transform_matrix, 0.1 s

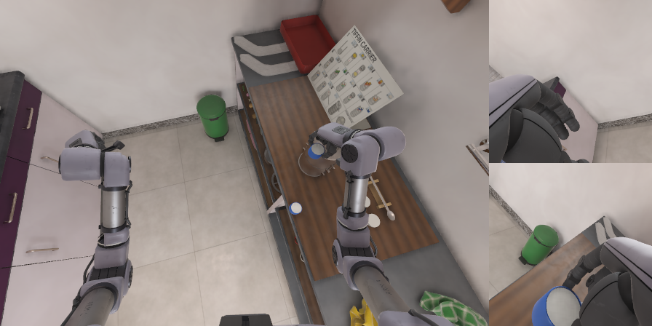R 494 -270 267, 0 0 -100, 89 46 0, 29, tips 15 15 124, 23 74 126, 5 45 65, -12 42 58, -28 39 52. L 500 460 295, 18 18 -97, -71 -65 -26, 32, tips 16 -23 125, 23 -71 125, 5 -70 125, -13 -71 122, -33 -72 109. Base. Camera 216 -2 856, 36 -1 -93, -3 -100 0
right matrix: -0.461 0.888 -0.002 0.494 0.888 0.461 -0.001 -0.270 0.000 -0.002 -1.000 0.267; gripper: 0.029; thumb: 0.015 0.015 0.124; index: 0.023 0.074 0.126; middle: 0.005 0.045 0.065; ring: -0.012 0.042 0.058; little: -0.028 0.039 0.052
left matrix: 0.679 -0.711 0.184 0.500 -0.734 -0.655 0.179 0.460 -0.007 -0.256 -0.967 0.295; gripper: 0.032; thumb: 0.016 -0.023 0.125; index: 0.023 -0.071 0.125; middle: 0.005 -0.070 0.125; ring: -0.013 -0.071 0.122; little: -0.033 -0.072 0.109
base: 0.000 0.000 0.000

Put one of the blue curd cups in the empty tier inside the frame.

right matrix: -0.460 0.888 0.002 0.515 0.888 0.460 0.000 -0.305 -0.001 0.002 -1.000 0.266; gripper: 0.014; thumb: 0.016 0.023 0.123; index: 0.023 0.066 0.124; ring: -0.011 0.041 0.059; little: -0.027 0.038 0.053
left matrix: 0.679 -0.711 0.183 0.500 -0.734 -0.655 0.178 0.460 -0.007 -0.255 -0.967 0.295; gripper: 0.033; thumb: 0.015 -0.023 0.125; ring: -0.013 -0.070 0.122
